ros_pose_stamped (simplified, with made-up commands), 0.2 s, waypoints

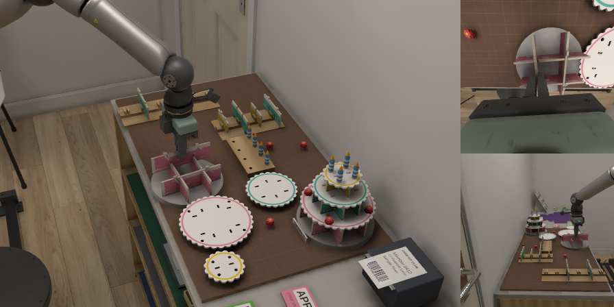R 594 -320 91, 0 0 -100, 9 -100 0, 3. Base. Camera 274 -1447 1004, 29 73 -62, 93 -36 1
pose: {position: {x: 0.5939, y: -0.3196, z: 0.0912}, orientation: {x: -0.999, y: -0.047, z: 0.000, w: 0.001}}
gripper: {position: 0.0027}
base: {forward: 0.0000, left: 0.0000, turn_left: 0.000}

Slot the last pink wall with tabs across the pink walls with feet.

pose: {position: {x: 0.5938, y: -0.3207, z: 0.0836}, orientation: {x: -0.999, y: -0.047, z: -0.001, w: 0.001}}
gripper: {position: 0.0000}
